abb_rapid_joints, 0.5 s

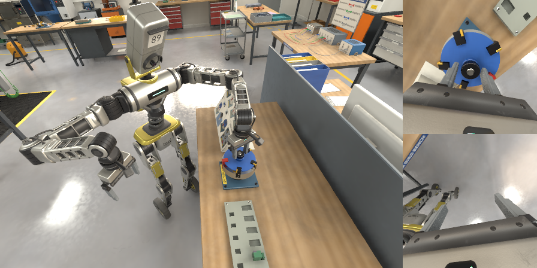R joints 95 78 -80 116 -83 102 16, 360 -349 1102, 0 0 -100, 39 -92 0, 110. L joints 94 19 -95 67 95 -88 -147, 544 99 1040, 0 0 -100, -26 -97 0, 51. Torso joints 484. Base. Camera 865 -388 1688, -57 48 -67, 69 72 -7
T_ROB_R: MoveAbsJ [94.6,78.4,-80.4,116.5,-82.9,102.2,15.9], vmax, fine, tool0;
T_ROB_R: g_MoveTo 109.5;
T_ROB_L: MoveAbsJ [94.1,19.0,-95.0,67.2,95.1,-88.1,-146.9], vmax, fine, tool0;
T_ROB_L: g_MoveTo 50.9;
Set_torso [484.0];
Set_base [0.0,0.0,0.0];

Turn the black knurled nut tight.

T_ROB_L: MoveAbsJ [94.0,19.0,-94.9,67.3,95.0,-88.1,-137.7], vmax, fine, tool0;
Set_base [0.0,-0.1,0.0];
